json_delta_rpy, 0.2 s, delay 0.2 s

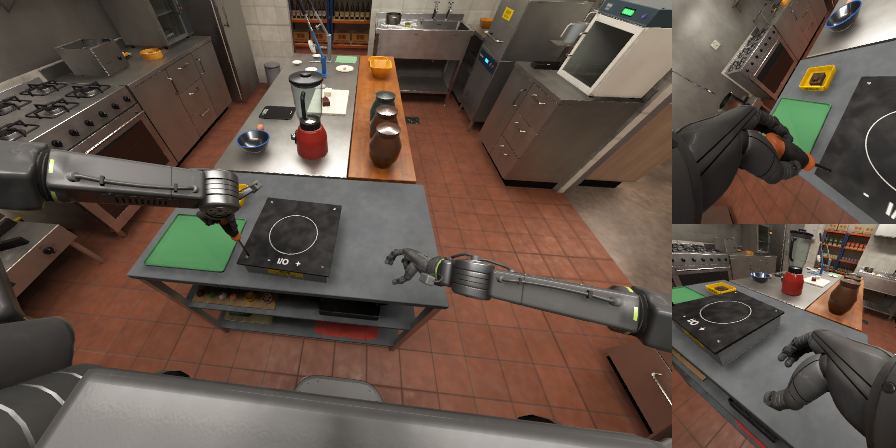R 417 -117 173, -10 51 -85, 98 21 1, 44, tips 13 11 105, 20 68 105, 6 68 105, -8 34 55, -18 33 50. L 468 327 257, 0 -2 -100, -50 -87 1, 25, tips 13 -19 104, 21 -56 105, 5 -58 106, -9 -36 47, -18 -35 43. Base. Head 6 52. Camera 129 8 723, 62 6 -78, 10 -99 0

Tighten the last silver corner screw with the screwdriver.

{"left": {"grip": 0.12}}
